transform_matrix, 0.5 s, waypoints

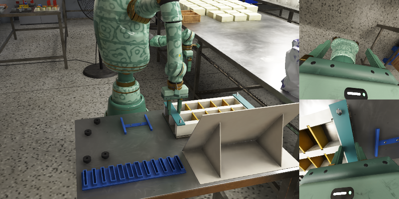R 123 -607 880, 1 -1 -100, -100 0 -1, 36. L 411 13 836, 0 0 -100, 0 -100 0, 110. Base. Camera -263 -1676 1545, 22 86 -47, 97 -24 1
right matrix: 0.002 -1.000 0.009 0.123 -1.000 -0.002 -0.014 -0.607 0.014 -0.009 -1.000 0.880; gripper: 0.036
left matrix: 1.000 0.001 -0.001 0.411 0.001 -1.000 0.001 0.013 -0.001 -0.001 -1.000 0.836; gripper: 0.110
base: 0.000 0.000 0.000

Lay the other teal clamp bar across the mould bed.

right matrix: 0.003 -1.000 0.005 0.123 -1.000 -0.003 0.000 -0.606 0.000 -0.005 -1.000 0.881; gripper: 0.047
left matrix: 1.000 0.000 0.000 0.411 0.000 -1.000 0.000 0.013 0.000 0.000 -1.000 0.836
